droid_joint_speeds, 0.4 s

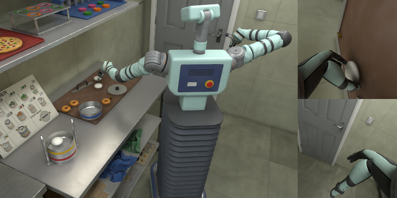R joints 103 103 -105 123 -133 63 -98, 458 -384 1168, 22 27 -94, 77 -63 0, 81, tips 13 -10 103, 18 89 104, 3 90 105. L joints 32 40 -2 43 25 -41 -6, 554 613 883, 1 58 -82, -100 1 0, 36, tips 13 -5 105, 12 -72 106, 6 -37 56. Torso joints 360. Base. Camera -1177 403 1884, 81 -10 -57, -9 -99 4

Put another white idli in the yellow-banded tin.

[0.00, 0.00, 0.00, 0.00, 0.00, 0.00, 0.00, 0.00, 0.000, 0.000, 0.000, 0.000, 0.000, 0.000, 0.000, 0.000, 0.000, -0.18, 0.11, 0.20, 0.64, 0.18, -0.66, 0.24, 0.73, 0.000, 0.000, 0.000, 0.000, 0.000, 0.000, 0.000, 0.000, -0.004, 0.000, 0.000, 0.000, 0.000]
